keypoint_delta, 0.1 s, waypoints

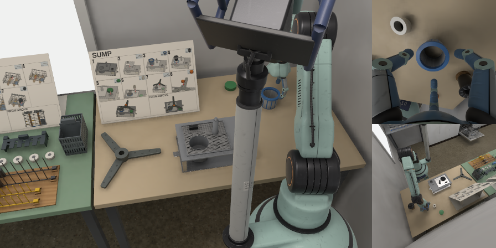R 342 973 1088, -4 100 0, 100 4 -5, 91, tips 0 -54 147, 46 27 147, -46 27 147. Base. Camera 1066, -2 74 68, 100 2 0

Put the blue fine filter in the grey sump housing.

R491500500506503498507497499t500500500i500501500m500500500 B500500500
